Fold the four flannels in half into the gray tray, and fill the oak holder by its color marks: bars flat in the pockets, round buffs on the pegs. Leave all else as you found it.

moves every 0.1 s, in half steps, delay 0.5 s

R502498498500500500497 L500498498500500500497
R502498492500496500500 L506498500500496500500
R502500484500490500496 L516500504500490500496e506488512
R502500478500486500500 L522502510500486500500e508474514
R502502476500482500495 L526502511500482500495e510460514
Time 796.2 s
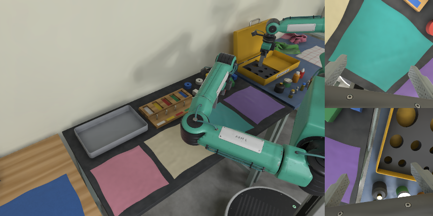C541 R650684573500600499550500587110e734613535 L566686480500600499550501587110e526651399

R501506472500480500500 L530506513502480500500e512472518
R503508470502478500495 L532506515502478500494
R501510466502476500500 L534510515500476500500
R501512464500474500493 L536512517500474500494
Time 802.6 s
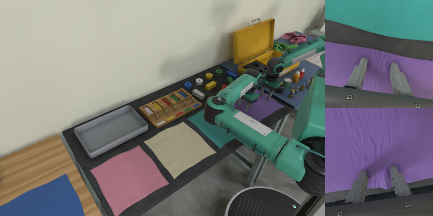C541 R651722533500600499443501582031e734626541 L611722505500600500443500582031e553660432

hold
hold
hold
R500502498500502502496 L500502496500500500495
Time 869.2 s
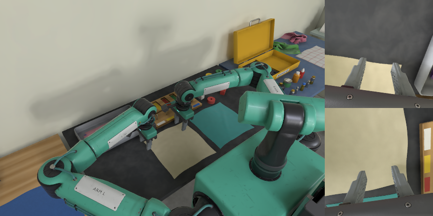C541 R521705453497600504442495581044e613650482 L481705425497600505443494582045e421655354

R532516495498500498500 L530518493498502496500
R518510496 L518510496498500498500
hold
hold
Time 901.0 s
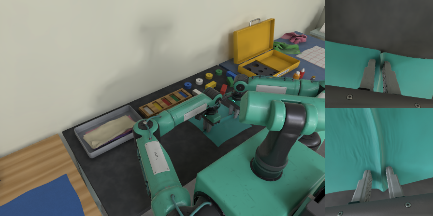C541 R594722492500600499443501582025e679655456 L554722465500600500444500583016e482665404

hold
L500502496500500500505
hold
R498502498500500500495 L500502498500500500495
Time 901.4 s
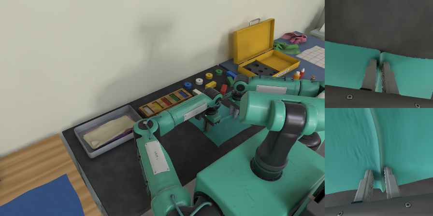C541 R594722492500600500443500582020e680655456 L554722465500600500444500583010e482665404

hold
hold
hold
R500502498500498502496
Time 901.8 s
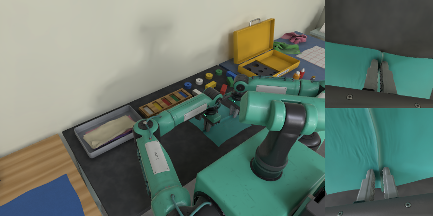C541 R594722492500600500443500582015e680655456 L554722465500600500444500583005e482665404

hold
R500502496500500500504
hold
R500502496500500500495
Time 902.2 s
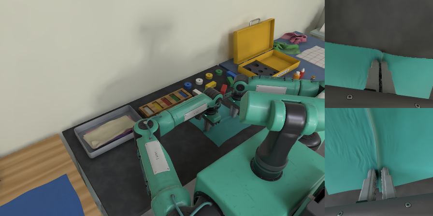C541 R594722492501600500443501583010e679655457 L554722465500600500444500583002e483665404

hold
hold
hold
hold
hold
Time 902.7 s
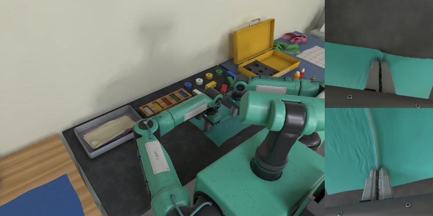C541 R594722492500600500443500582003e680655456 L554722465500600500444500583002e483665404

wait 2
R502488496e500492502 L500488496
R502472496500502500500 L500474496
R500462496 L498464496
R500460496 L498460496500502500500
R500458498 L500456498
R498456498 L500456498
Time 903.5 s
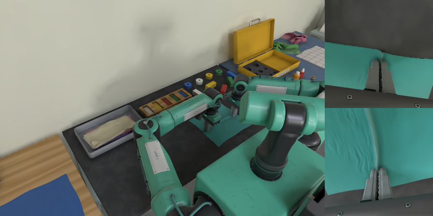C541 R594721492500600500443500582002e680655456 L554721465500600500444500583002e482664404

R498452496 L498454496e500484500
R496450494 L496450494e502484502
R494448494e490488506 L492448492
R492448492 L490448490
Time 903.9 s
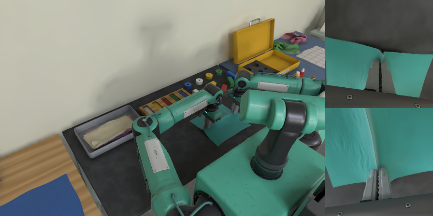C541 R594714492500600500444500583002e680653456 L554714465500600500444500583002e482660405

R488450490 L488452490
R484452488 L484452488
R478452484 L476452484
R468452481 L468452479e474466489
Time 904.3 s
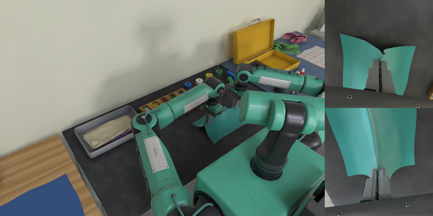C541 R594704491500600500444500583002e680652456 L553704464500600500444500583002e481655405

R458454475e465480527 L457452473e460452479
R451456471 L449456471
R447462469 L445464469
R445474469 L445474469
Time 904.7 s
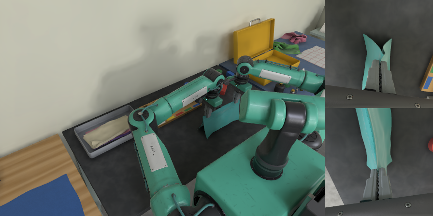C541 R591693490500600500444500583002e677649458 L550694462500600500444500583002e478649403

R443482469 L445480469500500502500
R445488469 L443488467
R443490467e448482525 L441490465
R439490465e442480525 L439492465
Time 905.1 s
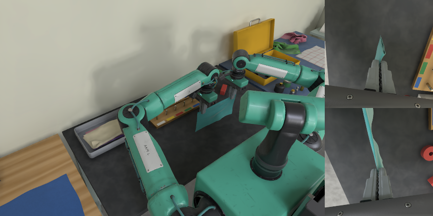C541 R581684485500600500444500583002e669645464 L541684457501600501444500583002e467642398

R437492463e438484525 L435492463
R433494463e434484525 L433494463e447484453
R431494463502500502500 L431494461500498502500e445470445
R431492461 L429492461e447482445
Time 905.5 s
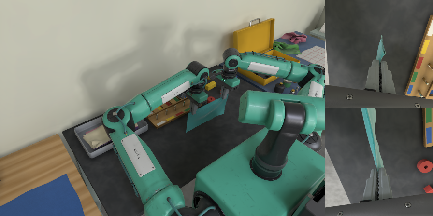C541 R569680478500600500444500583002e658642470 L528681451500600501444499583002e456641391

R429492461 L429492461
R427494463 L427494461500500500500
R427496465 L427496463
R427496465502498502500 L425496465502500502500
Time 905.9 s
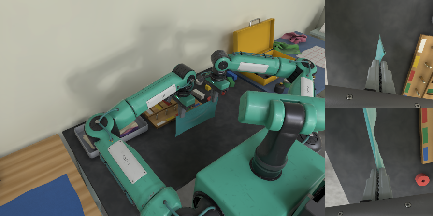C541 R554679471500600500444500583002e644638475 L514679444500600501444499583002e444637381

R429496467e422482504 L427496467
R429496471 L429496469
R430494475502500502500 L429496473500500502500
R430496477 L430498475502500502500
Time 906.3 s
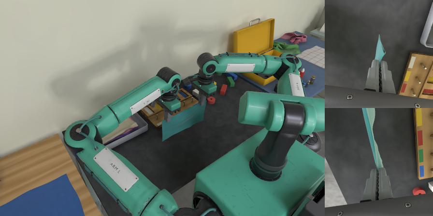C541 R538678463500600501444499583002e627635479 L498678436500600501444499583002e432638369

R428496481504500502500 L428496479502498504500
R426496485504500502500 L426496483502498504500
R422496490504500504500 L422496488504500504500
R422498494504500504500e428494483 L422496492504500504500
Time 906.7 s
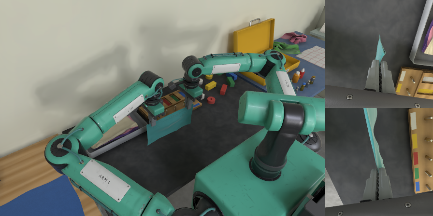C541 R522678457499600502443498582002e611632479 L482678429499600502444498583002e424639356

R422498500504498504500e432494481 L422496496504498504500
R424496503506498504500e432496479 L424496499506498504500
R426496507506500506500e436500479 L428498505506500504500
R432498511506500506500e444500479 L432498509506500504500
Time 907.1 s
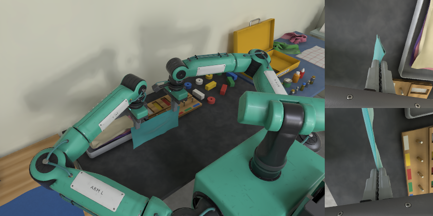C541 R506677453498600504443496582002e594631477 L466678426497600504443495582002e419641345

R440498519506498506500 L440498515506498504500
R444498523506498506500 L446496519506498506500
R451498527506500506500 L452498523506500506500
R455500529508500504500 L457498527506500506500
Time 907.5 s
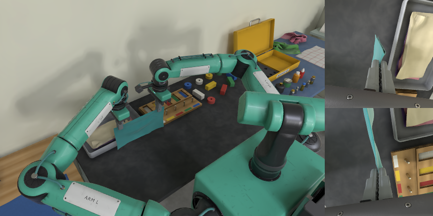C541 R488677453496600507443492582002e579629473 L448677425495600508443491582002e416642337

R457500531508500506500 L459500529506500506500
R459500533508500506500 L459500529506498506500
R459500535508498506500 L461500531508498506500e504498514
R459502533508498506500 L461500531508500506500e504498514
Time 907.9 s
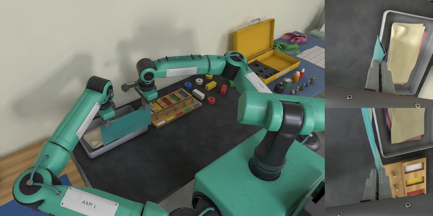C541 R473677458492599511443486581002e569629469 L433677430492599512443485581002e415643335

R461502533508500506500 L461500533508500506500e504504514
R463502535508500506500 L463504533508498506500e506504522
R465504535506498508500e472506483 L467504533508498506500
R469504535506500508500 L469502533508500506500
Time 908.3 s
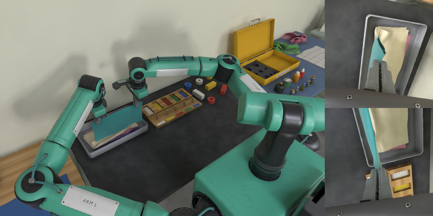C541 R464677464489598516443481580002e562631465 L425678436489598516443481580002e416643337

R471500533508500506500 L471500533508500506500
R473504531508498506500 L473502533508498506500
R473504531508498506500 L473502533506498506500
R475504533508500506500 L477502530506500506500
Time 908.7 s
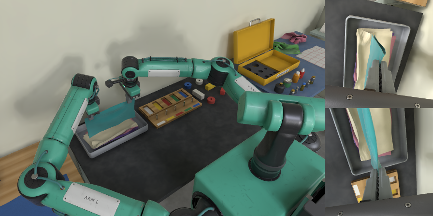C541 R455679471486597521443475578002e556632462 L416679443485597521443474578002e417643340

R477502530506500506500 L481502528508500506500
R483500526506500506500 L482500524506500506500
R490500514 L490498514504500504500
R500500504 L500498506
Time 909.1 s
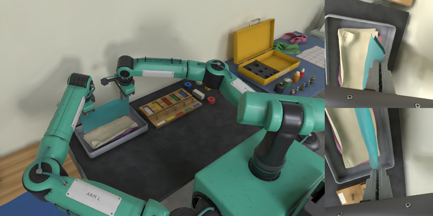C541 R448680479481595525443468576002e551634458 L409680450481595526444468576002e418644345

L502498500
hold
hold
hold
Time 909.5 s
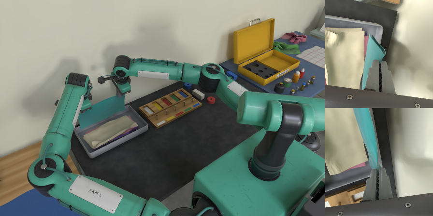C541 R443680485478593530445463575002e548636456 L404681456478593530445463575002e419645348

R506498500 L504498500
L506496502
R506498500
hold
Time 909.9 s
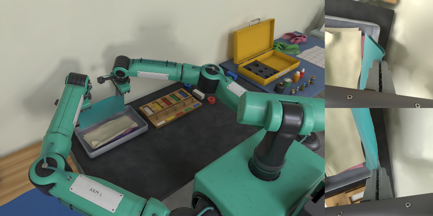C541 R442681486478593530445463574002e548636456 L403681457477593530445462575002e419645348

R504498500 L504498498
hold
hold
hold
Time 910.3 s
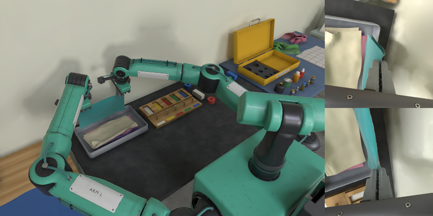C541 R443681486478593530445463574002e548636456 L404681457478593530445462575002e419645348

hold
hold
hold
hold
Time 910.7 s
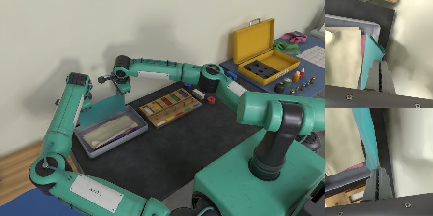C541 R443681486478593530445463575002e548636456 L404681457477593530445462575002e419645348

hold
hold
R498498506 L498498506
R494500512 L492500512
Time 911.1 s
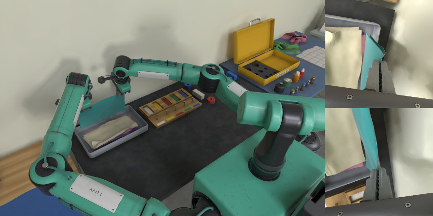C541 R443681486478593530445463575002e548636456 L404681457477593530445462575002e419645348

R492504514 L490504516
R492506514 L490506514
R494508512 L494508512
R496510510 L496510508
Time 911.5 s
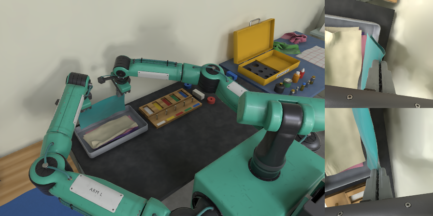C541 R443681486478593530445463574002e547636456 L404681457477593530445462575002e420645348

R498518506 L498518506
R500526502 L500524504
R506528498 L504526498
R510524492e504506506 L510524492
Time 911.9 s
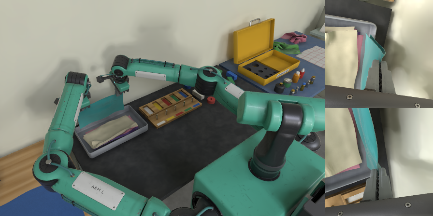C541 R440682489478593530445463575002e544638453 L401682460478593530445463575002e421645352

R516520486e510504512 L514522484
R518518480 L516520480
R520520478 L518518478
R522520476 L520518478
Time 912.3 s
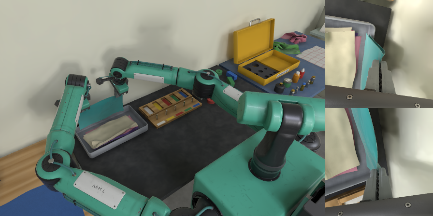C541 R439687491478593530445463575002e543641453 L400687462477593530445462575002e421648352

R522518476 L522518478500500498500
R522518476 L522518476
R522520476 L520520476
R520522476 L520520476
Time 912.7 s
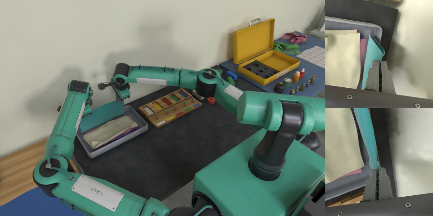C541 R442692487478593530445462574002e548641457 L403693458477593530445462575002e419650348

R520522478 L520520476
R522520478 L520520478
R522520478e510504508 L520520478
R520520478 L520520478
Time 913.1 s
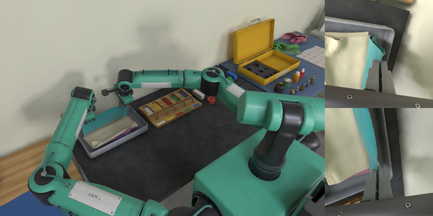C541 R446697482478593530445463574002e552642461 L407697453478593530445462575002e417653342

R518518478 L518520478
R518518480 L518520480
R518520480 L518520480
R518518482 L518518480
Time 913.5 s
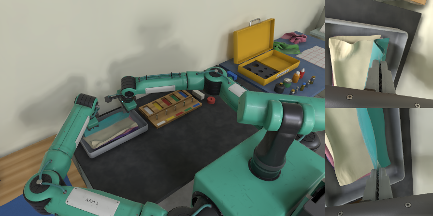C541 R450702477478593530445463574002e556644464 L410702448478593530445463575002e415655338

R516518482 L516516482
R516516482 L516516484
R516516484 L514514484
R514514486 L512514484
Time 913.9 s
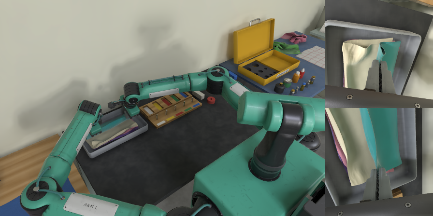C541 R453707472478593530445463574002e558645466 L414707443478593530445463575002e414657334

R514512486 L514512486
R512512488 L512512488
R512510490 L510510490
R510508490e500502500 L510508490
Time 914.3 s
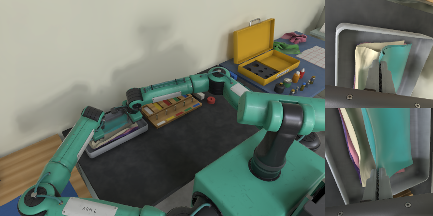C541 R456711468478593530445463574002e560646467 L417712440478593530445463575002e413659330

R506504494e498496498
R504500498e496502498 L504500498
hold
hold
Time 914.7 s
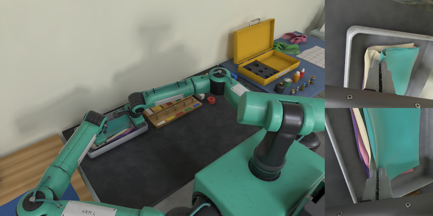C541 R458715466478593530445463575002e561648468 L419715437478593530445463575002e413660328

R502498500500500500524 L502498500500500502524
hold
hold
hold
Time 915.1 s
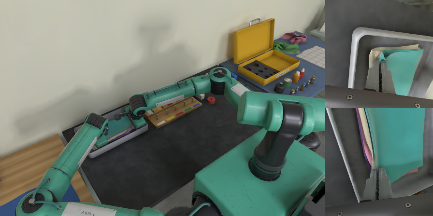C541 R459716465478593530445463574002e561647468 L420716436478593530445463575002e413660328

hold
hold
hold
hold
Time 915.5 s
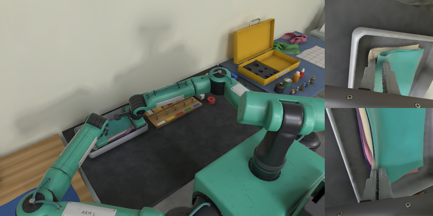C541 R459716465478593530444463574002e561647468 L420716436478593530445462575026e413660328

hold
hold
hold
R506490496 L506490496498500498500
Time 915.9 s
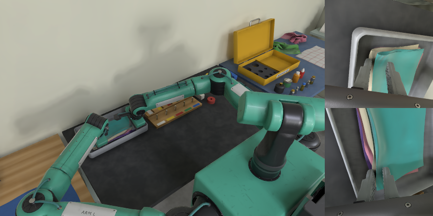C541 R459716465478593530444463574026e561647468 L420716436478593530445462575026e413660328

R508480494498500498500 L508480492496500496500
R510472492496500496500 L510472490496500496500
R510468490494500496500 L510468490496500498500
R510464490494500496500 L510462490496500498500
R512460490494500496500 L510458490494500496500
R512458490496500496500 L510458490494500496500
R510456490496500496500 L510456492496500496500
